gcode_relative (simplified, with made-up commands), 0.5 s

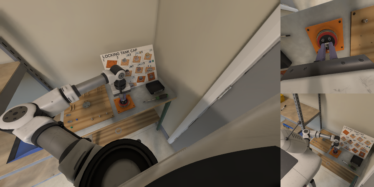R 653 -85 865, 1 1 -100, -1 100 1, 13. Base. Camera 240 -32 1389, 59 -27 -76, -41 -91 0

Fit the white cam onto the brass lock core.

G91 G1 X-0.5 Y0.8 Z-7.1 A0.0 B0.0 C0.0 S0.0
